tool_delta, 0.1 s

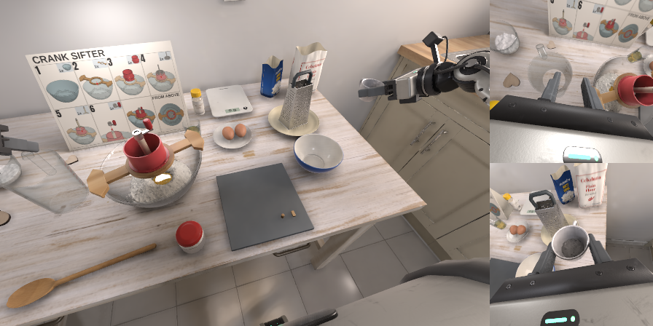R 358 307 532, -46 57 68, 83 1 55, 58. L -455 291 284, -11 78 61, 98 0 18, 40. Base. Head -16 50. Camera 519, 0 76 64, 100 0 0

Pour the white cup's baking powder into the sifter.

R517464499505497499490 L500500500 B500500500
